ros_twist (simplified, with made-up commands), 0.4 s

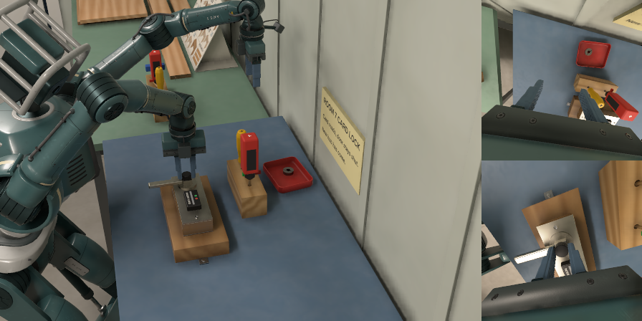R 379 67 966, 0 0 -100, 98 18 0, 25. L 551 334 1122, 0 0 -100, 28 -96 0, 70. Base. Camera 622 -1318 1932, -6 83 -55, 100 5 -2

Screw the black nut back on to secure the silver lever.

right_twist: {linear: {x: 0.000, y: 0.000, z: -0.001}, angular: {x: 0.01, y: -0.01, z: -1.16}}
right_gripper: {position: 0.000}
left_twist: {linear: {x: 0.000, y: 0.000, z: 0.000}, angular: {x: 0.00, y: 0.00, z: 0.00}}
left_gripper: {position: 0.070}
cmd_vel: {linear: {x: 0.000, y: 0.000}, angular: {z: 0.000}}
